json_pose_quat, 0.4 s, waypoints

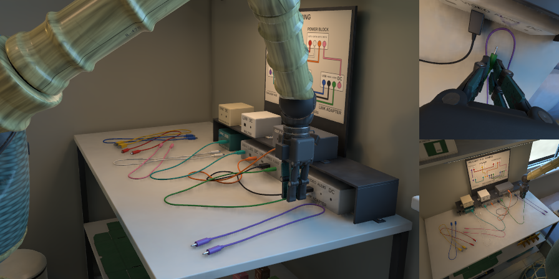R 749 -313 51, 0 -1 -100, -21 -98 1, 10. Camera -18 -1038 464, 56 79 -26, 82 -58 -1
{"arm": {"position": [0.749, -0.313, 0.051], "rotation": [0.004, 0.995, -0.104, 0.000], "gripper": 0.010}}

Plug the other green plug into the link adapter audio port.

{"arm": {"position": [0.763, -0.313, 0.042], "rotation": [0.000, 0.995, -0.100, 0.002], "gripper": 0.000}}
